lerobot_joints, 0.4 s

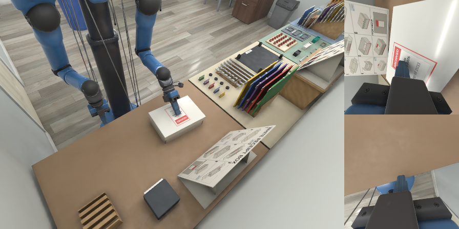R joints -22 -27 138 -3 -99 15, 289 -145 54, 20 2 -98, 10 -99 0, 0. L joints 0 -27 134 -6 -59 -83, 429 235 106, 74 9 -66, -66 -8 -75, 0. Torso joints 651. Base. Camera 927 -107 914, -50 31 -81, 44 90 7
{"right_j1.pos": -22.0, "right_j2.pos": -27.3, "right_j3.pos": 137.9, "right_j4.pos": -3.4, "right_j5.pos": -99.2, "right_j6.pos": 15.1, "right_grip.pos": 0, "left_j1.pos": -0.1, "left_j2.pos": -26.8, "left_j3.pos": 134.2, "left_j4.pos": -5.8, "left_j5.pos": -59.4, "left_j6.pos": -82.5, "left_grip.pos": 0, "t1.pos": 651.5, "forward.pos": 0.0, "left.pos": 0.0, "turn_left.pos": 0.0}

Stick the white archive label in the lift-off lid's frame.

{"right_j1.pos": -22.1, "right_j2.pos": -27.4, "right_j3.pos": 137.9, "right_j4.pos": -3.4, "right_j5.pos": -99.2, "right_j6.pos": 15.2, "right_grip.pos": 0, "left_j1.pos": 0.6, "left_j2.pos": -22.9, "left_j3.pos": 131.4, "left_j4.pos": -5.2, "left_j5.pos": -60.5, "left_j6.pos": -83.4, "left_grip.pos": 0, "t1.pos": 651.5, "forward.pos": 0.0, "left.pos": 0.0, "turn_left.pos": 0.0}
